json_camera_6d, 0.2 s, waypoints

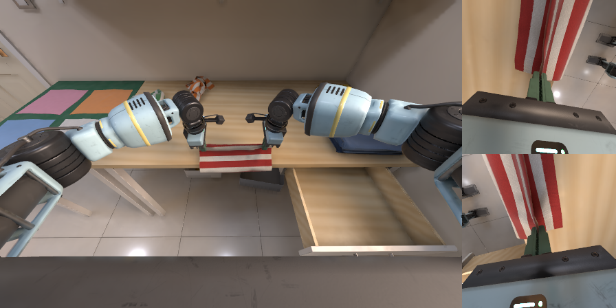R 135 -32 618, -7 51 86, -1 -86 51, 2. L -109 -25 617, 7 52 85, 0 85 -52, 3. Base. Head 0 52. Camera 1306, 0 -62 -78
{"right": {"position": [0.135, -0.032, 0.618], "rotation": [-0.997, -0.029, -0.069, -0.011, -0.858, 0.513], "gripper": 0.002}, "left": {"position": [-0.109, -0.025, 0.617], "rotation": [0.998, -0.032, -0.060, -0.004, 0.853, -0.523], "gripper": 0.003}, "base": [0.000, 0.000, 0.000], "head": [0.000, 0.899]}

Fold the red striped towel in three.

{"right": {"position": [0.135, -0.039, 0.631], "rotation": [-0.997, -0.030, -0.069, -0.011, -0.849, 0.528], "gripper": 0.000}, "left": {"position": [-0.109, -0.032, 0.629], "rotation": [0.998, -0.034, -0.059, -0.003, 0.847, -0.531], "gripper": 0.000}, "base": [0.000, 0.000, 0.000], "head": [-0.001, 0.899]}
